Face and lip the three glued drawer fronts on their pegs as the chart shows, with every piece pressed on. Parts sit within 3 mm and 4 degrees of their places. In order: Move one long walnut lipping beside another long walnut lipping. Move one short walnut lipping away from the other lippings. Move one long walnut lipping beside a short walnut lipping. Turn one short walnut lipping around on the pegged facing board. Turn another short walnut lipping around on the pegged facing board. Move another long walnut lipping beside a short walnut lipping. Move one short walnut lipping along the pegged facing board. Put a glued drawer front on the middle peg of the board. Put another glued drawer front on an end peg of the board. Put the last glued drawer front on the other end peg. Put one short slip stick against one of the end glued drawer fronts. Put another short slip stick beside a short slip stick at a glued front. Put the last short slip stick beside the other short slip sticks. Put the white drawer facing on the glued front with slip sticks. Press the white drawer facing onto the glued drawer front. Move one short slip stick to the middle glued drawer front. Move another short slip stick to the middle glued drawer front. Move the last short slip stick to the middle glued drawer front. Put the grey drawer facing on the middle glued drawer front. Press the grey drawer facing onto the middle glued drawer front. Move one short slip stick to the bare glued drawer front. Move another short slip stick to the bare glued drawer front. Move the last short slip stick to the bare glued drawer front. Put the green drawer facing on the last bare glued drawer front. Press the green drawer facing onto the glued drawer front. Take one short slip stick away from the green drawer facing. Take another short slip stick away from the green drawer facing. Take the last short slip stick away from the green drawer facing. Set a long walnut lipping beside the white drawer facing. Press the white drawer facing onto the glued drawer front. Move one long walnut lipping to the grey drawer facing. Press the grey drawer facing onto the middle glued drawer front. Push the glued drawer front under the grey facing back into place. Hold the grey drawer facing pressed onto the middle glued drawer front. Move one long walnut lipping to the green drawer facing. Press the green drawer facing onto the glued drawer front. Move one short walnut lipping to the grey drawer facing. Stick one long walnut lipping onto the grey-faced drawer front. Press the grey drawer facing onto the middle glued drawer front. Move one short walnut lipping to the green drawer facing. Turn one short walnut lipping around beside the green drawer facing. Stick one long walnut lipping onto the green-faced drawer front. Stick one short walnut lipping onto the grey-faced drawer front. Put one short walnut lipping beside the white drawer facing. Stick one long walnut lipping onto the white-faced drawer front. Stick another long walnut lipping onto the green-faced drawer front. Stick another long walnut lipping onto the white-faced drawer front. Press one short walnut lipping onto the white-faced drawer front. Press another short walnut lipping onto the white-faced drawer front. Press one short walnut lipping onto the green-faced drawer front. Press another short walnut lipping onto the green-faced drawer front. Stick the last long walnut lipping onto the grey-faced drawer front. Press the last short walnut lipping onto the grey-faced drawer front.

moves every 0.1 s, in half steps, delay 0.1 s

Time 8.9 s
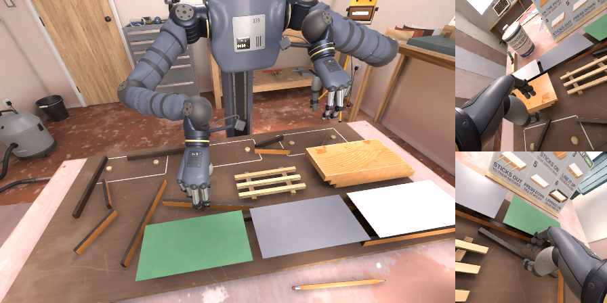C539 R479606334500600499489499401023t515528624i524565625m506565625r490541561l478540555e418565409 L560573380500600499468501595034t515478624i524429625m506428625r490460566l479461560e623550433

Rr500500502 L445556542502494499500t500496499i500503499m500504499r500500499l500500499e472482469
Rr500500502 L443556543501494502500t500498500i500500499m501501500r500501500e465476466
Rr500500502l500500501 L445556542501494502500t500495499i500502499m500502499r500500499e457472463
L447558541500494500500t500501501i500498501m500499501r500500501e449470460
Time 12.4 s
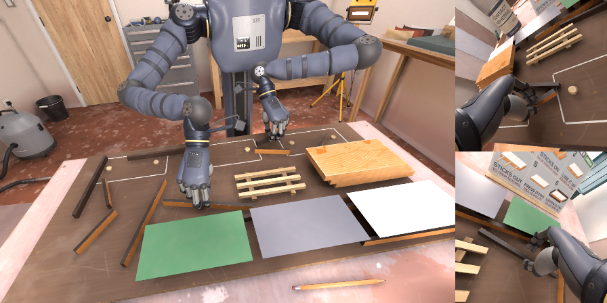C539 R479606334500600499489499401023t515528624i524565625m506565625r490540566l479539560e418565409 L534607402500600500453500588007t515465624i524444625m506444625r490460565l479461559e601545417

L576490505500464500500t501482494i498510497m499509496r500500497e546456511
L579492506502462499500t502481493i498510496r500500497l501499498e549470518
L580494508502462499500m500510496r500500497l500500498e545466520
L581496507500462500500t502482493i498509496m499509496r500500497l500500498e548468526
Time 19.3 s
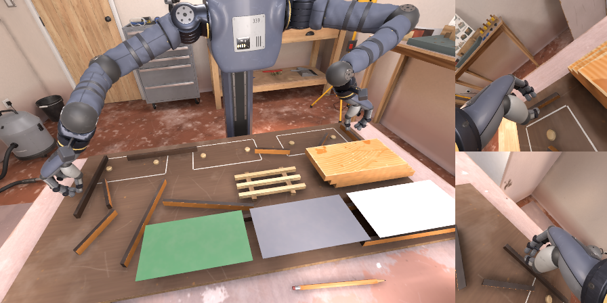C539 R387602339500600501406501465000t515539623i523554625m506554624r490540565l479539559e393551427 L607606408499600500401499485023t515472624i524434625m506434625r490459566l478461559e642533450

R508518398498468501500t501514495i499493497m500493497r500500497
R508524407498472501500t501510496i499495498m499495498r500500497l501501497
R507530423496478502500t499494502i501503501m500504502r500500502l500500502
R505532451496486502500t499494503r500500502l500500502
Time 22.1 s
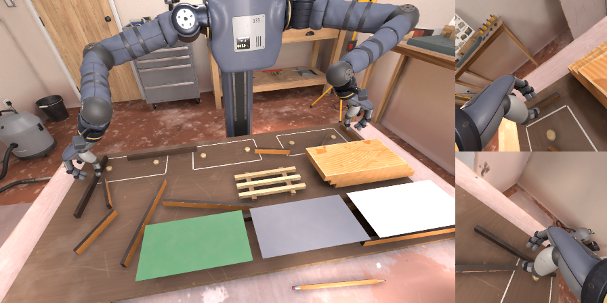C539 R386606362500600500401500486031t515524625i524570626m506570625r490540566l479539560e384542440 L607606408499600500401499485023t515472624i524434625m506434625r490459566l478461559e642533450

hold
R500512500t500507500i500495500m500495500
R501524502500502500500
R501528502i500494500
R500524500t500505500i500494500m500495500
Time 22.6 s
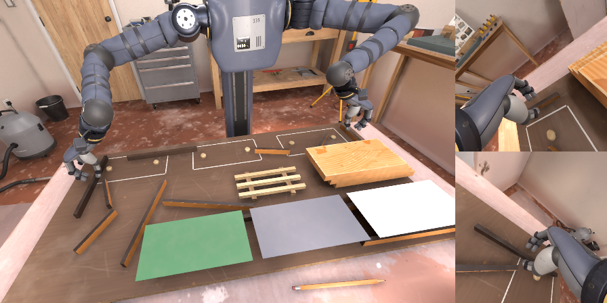C539 R386608362500600500401500487023t515528625i524566626m506566625r490540566l479539560e385543440 L607606408499600500401499485023t515472624i524434625m506434625r490459566l478461559e642533450

R500514500t500505500i500494500m500495500
Ri500494500
Rt499505500i500494500m500495500
Ri500496500m500495500
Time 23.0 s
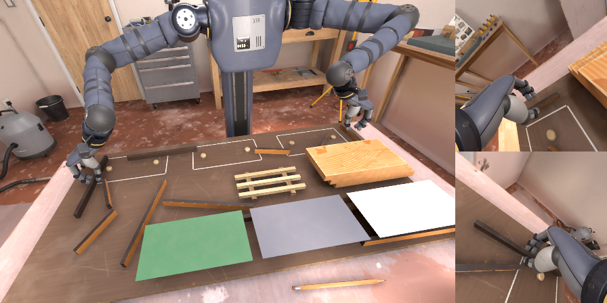C539 R386611362500600500401500487011t516534625i524560626m506561625r490540566l479539560e385545439 L607606408499600500401499485023t515472624i524434625m506434625r490459566l478461559e642533450

Rt500506498i499497499m500498499l500500499
Rt501514495i498494497m500496497r500500497l500500498
Rt502515494i498493497m500496497l501500497
R500500500t502512496i499494498r500500497
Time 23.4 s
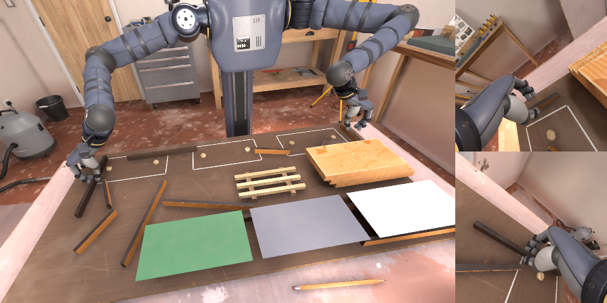C539 R386611362500600500401500487007t515537624i524557626m506558625r490540565l478539559e385545439 L607606408499600500401499485023t515472624i524434625m506434625r490459566l478461559e642533450

R500488500t502514495i499492497m499493497r500500497l501501497
R502474495t502516493i499490496m499492496r500500497
R502470472498492501500i498490496l501500498
R504474445500482500500t502518493i498490496r500500497l500500498e514512473
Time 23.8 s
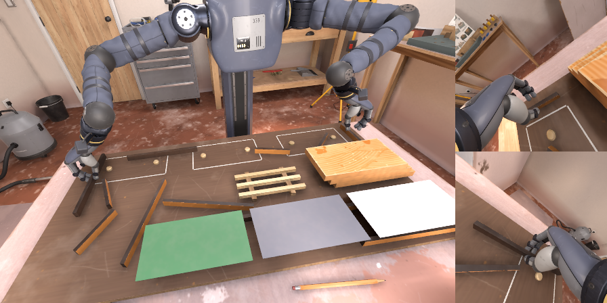C539 R386608361500600500401500487005t515538624i524557625m506558624r490540561l479540555e385544439 L607606408499600500401499485023t515472624i524434625m506434625r490459566l478461559e642533450

R505480420500474500500t503519493m500492497l500500498e525524459
R506484403500470500500i498490496r500501497l500500498e535532448
R508492398500468500500m500491497l500501498e541530442
R509498395498466501500i498489496m499491496
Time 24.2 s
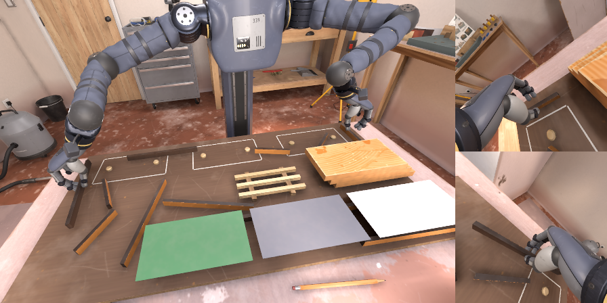C539 R387603345500600501405500470005t515538624i524557625m506558624r490540558l479540553e390549431 L607606408499600500401499485023t515472624i524434625m506434625r490459566l478461559e642533450

R507502396498466501500
R507506401498468501500i498490496m499492496r500501499l500501499
R507520414498472501500
R506536435496478502500t502518494r499501499
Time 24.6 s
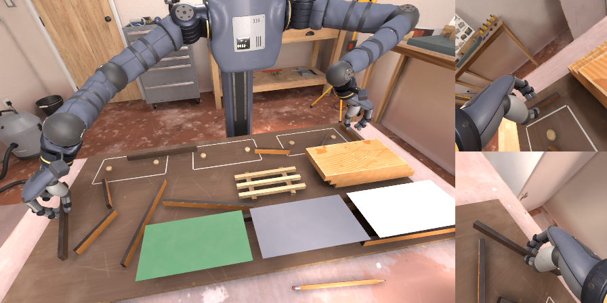C539 R389603323501600501415501447005t515537624i524557625m506558625r490541557l478541552e402554417 L607606408499600500401499485023t515472624i524434625m506434625r490459566l478461559e642533450

R502542463496488502500
R499538485498496501500m500493497r499502499
R499524494498498501500t502517494i499491497
R501510497t502516494m500494497
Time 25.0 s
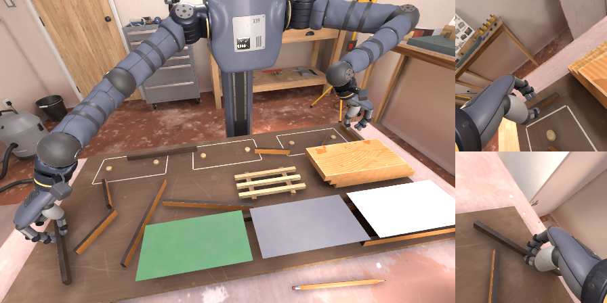C539 R390610313500600501421500439005t515537624i523557625m506558625r490542556l478541551e410556410 L607606408499600500401499485023t515472624i524434625m506434625r490459566l478461559e642533450

Rt502515494i499492497
Rt502513495
Rt502512496i498493498m499494498
Rt502513496
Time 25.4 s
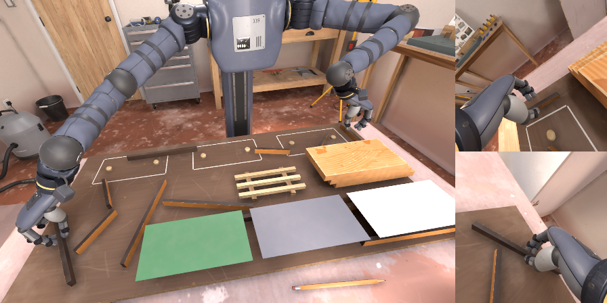C539 R390611313500600500422500438005t515537624i524557625m507558625r489543556l478541551e411556410 L607606408499600500401499485023t515472624i524434625m506434625r490459566l478461559e642533450

Rt502511496i499495498m499496498 L498502501500502500500t500504500i500496500m500496500
Rt500504499i500498499m500499499 L489498496500508500500
Rt500499500i500500499m501501500 L478496491500516500500
Rt500498500i500502500m501502500 L464492486500526500500
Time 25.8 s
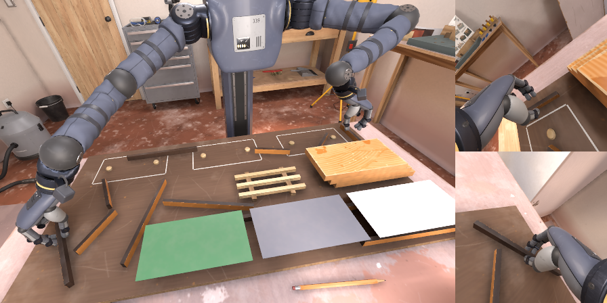C539 R390611313500600500421500438006t515537624i524557625m506558625r489543556l478541551e411556410 L607606408499600500401499488028t515475624i524431625m506432625r490459566l478461559e641533449

Rt500497500i500503500m500503500 L456490483500532500500e485484474
R500492500t500496500i500504500m500504500 L454492483500534500500
R500480500t500493500i500506500m500506500r500498504l500499504 L454494483500534500500
R500474500i500505500m500504500l500499503 L452496483500536500500
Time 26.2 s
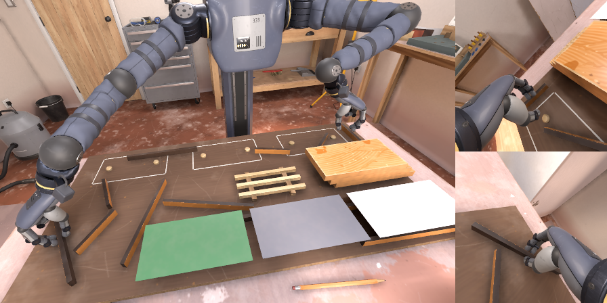C539 R390610313500600500421500438014t515533624i524561625m507562625r489543556l478541551e410555410 L596603404500600500401500513030t515476624i524430625m506431625r490459566l478461559e637531442

R500476500r500498507l501498506 L451496482500536500500
R500488500r500500504l500500503 L451498482500534500500
R500498500r500500504l500500503 L453500481498534501500
Rl500500502 L454502483498534501500e482486477
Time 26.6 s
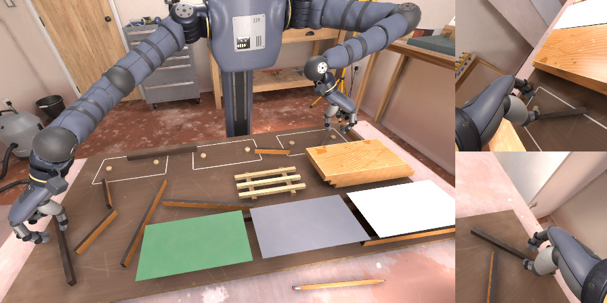C539 R389606313500600500421500438023t515528624i524565625m507565625r490541562l478540556e409554410 L587602400500600501407500536031t515476624i524430625m506431625r490459566l478461559e634531438

Rr500500502 L457506485500532500500e480486477
Rr500500502 L468516489500524500500e483502484
Rl501500501 L480526492500514500500
Rr500499501 L492522497
